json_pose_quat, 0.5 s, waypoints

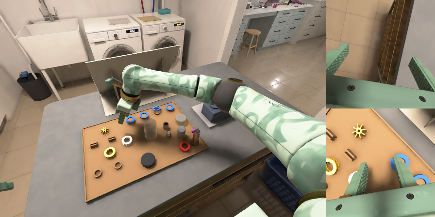R 605 -58 80, 20 31 -93, 83 -55 -1, 46. L 476 363 80, 42 0 -91, 0 -100 0, 110. Base. Head -25 44. Camera 162 -35 524, 65 -30 -70, -42 -91 0
{"right": {"position": [0.605, -0.058, 0.080], "rotation": [0.094, -0.867, -0.462, -0.163], "gripper": 0.046}, "left": {"position": [0.476, 0.363, 0.080], "rotation": [0.001, -0.976, 0.000, -0.217], "gripper": 0.110}, "base": [0.000, 0.000, 0.000], "head": [-0.437, 0.769]}

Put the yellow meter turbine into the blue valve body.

{"right": {"position": [0.616, 0.031, 0.047], "rotation": [0.077, -0.895, -0.405, -0.171]}, "left": {"rotation": [0.000, -0.976, 0.000, -0.217]}}
